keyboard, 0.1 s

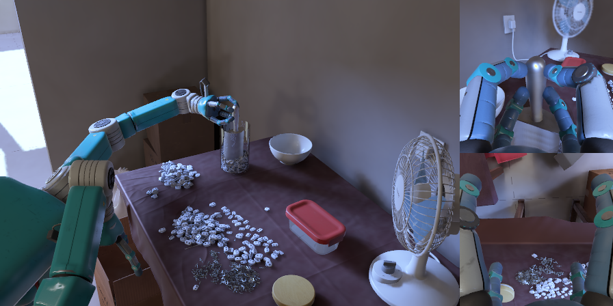R -253 688 710, 0 100 0, 31 0 95, 126, tips 0 -73 123, 72 0 123, 0 72 123, -72 0 123. L 15 640 1342, 82 -7 -57, -44 -72 -53, 24, tips 0 19 123, 21 0 123, 0 -19 123, -19 0 122. Camera 849, 0 51 86, 100 -1 0

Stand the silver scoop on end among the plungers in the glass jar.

L> z2 thumb 0 2 1 index 3 0 1 middle 0 -3 1 ring -3 0 1
